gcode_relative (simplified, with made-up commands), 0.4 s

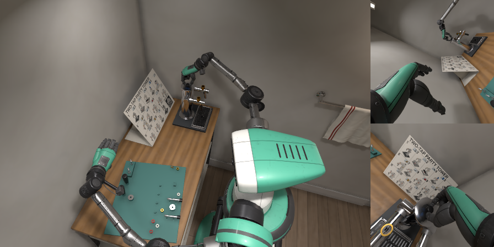R 493 -628 1068, 0 0 -100, 99 16 0, 7, tips 15 31 124, 15 61 125, 7 45 62, -10 43 56, -22 42 51. L 643 30 1162, 42 -50 -76, 14 86 -49, 96, tips 15 12 123, 21 -106 124, 4 -106 125, -13 -107 122, -28 -104 102. Base. Camera 169 501 2084, 18 -62 -76, -95 -30 2

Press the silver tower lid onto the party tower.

T1 G91 G1 X0.4 Y0.0 Z-7.8 A0.0 B0.0 C0.0 S0.0
T1 M100 (thumb) 1.1 -0.1 0.6
